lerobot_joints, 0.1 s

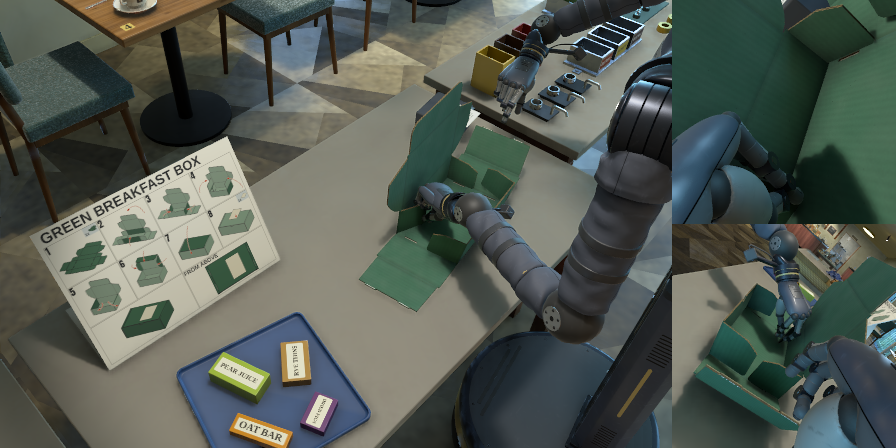R joints 44 68 -78 90 -40 53 75, 402 -273 140, 1 31 -95, 2 95 31, 54, tips 17 3 121, 16 96 123, 5 50 102, -10 40 66, -22 39 59. L joints -5 17 -34 98 7 -31 -14, 444 56 31, 36 1 -93, -65 72 -25, 0, tips 8 -43 121, 20 -37 120, 3 -54 126, -10 -44 56, -22 -42 51. Torso joints 837. Base. Camera 39 1020 1071, 39 -57 -72, -82 -57 0
{"right_j1.pos": 43.7, "right_j2.pos": 68.4, "right_j3.pos": -78.4, "right_j4.pos": 89.7, "right_j5.pos": -40.4, "right_j6.pos": 52.9, "right_j7.pos": 74.5, "right_grip.pos": 57, "right_thumb_x.pos": 16.8, "right_thumb_y.pos": 3.4, "right_thumb_z.pos": 120.7, "right_index_x.pos": 16.2, "right_index_y.pos": 95.5, "right_index_z.pos": 123.2, "right_middle_x.pos": 4.9, "right_middle_y.pos": 50.0, "right_middle_z.pos": 102.1, "right_ring_x.pos": -9.6, "right_ring_y.pos": 40.1, "right_ring_z.pos": 65.6, "right_little_x.pos": -21.6, "right_little_y.pos": 39.4, "right_little_z.pos": 59.3, "left_j1.pos": -4.5, "left_j2.pos": 17.1, "left_j3.pos": -33.8, "left_j4.pos": 98.0, "left_j5.pos": 7.0, "left_j6.pos": -31.2, "left_j7.pos": -13.6, "left_grip.pos": 0, "left_thumb_x.pos": 8.4, "left_thumb_y.pos": -43.1, "left_thumb_z.pos": 121.4, "left_index_x.pos": 19.8, "left_index_y.pos": -37.3, "left_index_z.pos": 120.4, "left_middle_x.pos": 2.7, "left_middle_y.pos": -53.6, "left_middle_z.pos": 125.9, "left_ring_x.pos": -10.0, "left_ring_y.pos": -44.2, "left_ring_z.pos": 55.9, "left_little_x.pos": -21.8, "left_little_y.pos": -41.8, "left_little_z.pos": 50.6, "t1.pos": 837.2, "forward.pos": 0.0, "left.pos": 0.0, "turn_left.pos": 0.0}

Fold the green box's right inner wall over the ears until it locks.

{"right_j1.pos": 43.9, "right_j2.pos": 68.2, "right_j3.pos": -78.4, "right_j4.pos": 89.4, "right_j5.pos": -40.5, "right_j6.pos": 53.1, "right_j7.pos": 74.7, "right_grip.pos": 100, "right_thumb_x.pos": 16.1, "right_thumb_y.pos": -12.2, "right_thumb_z.pos": 122.7, "right_index_x.pos": 22.9, "right_index_y.pos": 105.4, "right_index_z.pos": 124.0, "right_middle_x.pos": 6.4, "right_middle_y.pos": 102.1, "right_middle_z.pos": 125.7, "right_ring_x.pos": -9.7, "right_ring_y.pos": 40.1, "right_ring_z.pos": 65.5, "right_little_x.pos": -21.4, "right_little_y.pos": 39.4, "right_little_z.pos": 59.1, "left_j1.pos": -4.2, "left_j2.pos": 17.2, "left_j3.pos": -34.2, "left_j4.pos": 96.3, "left_j5.pos": 8.3, "left_j6.pos": -30.5, "left_j7.pos": -13.4, "left_grip.pos": 0, "left_thumb_x.pos": 18.5, "left_thumb_y.pos": -66.2, "left_thumb_z.pos": 110.6, "left_index_x.pos": 18.3, "left_index_y.pos": -33.7, "left_index_z.pos": 117.8, "left_middle_x.pos": 5.3, "left_middle_y.pos": -37.6, "left_middle_z.pos": 116.7, "left_ring_x.pos": -9.9, "left_ring_y.pos": -43.4, "left_ring_z.pos": 55.8, "left_little_x.pos": -21.1, "left_little_y.pos": -40.9, "left_little_z.pos": 51.1, "t1.pos": 836.6, "forward.pos": 0.0, "left.pos": 0.0, "turn_left.pos": 0.0}
